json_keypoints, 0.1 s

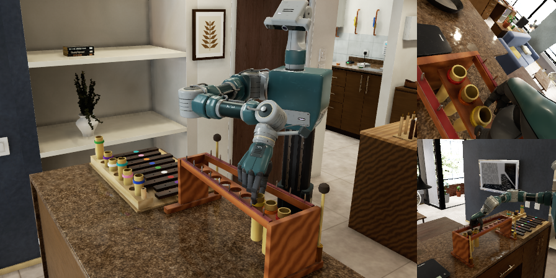R 599 87 178, 1 0 -100, 100 1 1, 22, tips 14 21 124, 15 73 125, 7 44 72, -10 40 62, -22 39 57. Base. Camera 1519 431 663, -83 -45 -32, -48 88 1
{"arm": {"points": [597.8, 87.4, 298.1, 577.4, 86.9, 178.0, 619.8, 87.2, 178.3], "thumb": [14.4, 21.0, 123.8], "index": [14.8, 72.9, 125.2], "middle": [6.7, 43.8, 71.9], "ring": [-9.9, 40.2, 62.0], "little": [-21.6, 39.1, 57.1]}, "base": [0.0, 0.0, 0.000]}

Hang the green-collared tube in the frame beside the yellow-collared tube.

{"arm": {"points": [597.3, 87.5, 304.7, 577.0, 87.0, 184.5, 619.3, 87.3, 184.8], "thumb": [14.6, 20.9, 123.9], "index": [14.8, 72.6, 125.1], "middle": [6.7, 44.0, 73.3], "ring": [-10.0, 40.2, 63.4], "little": [-21.5, 39.4, 58.6]}}
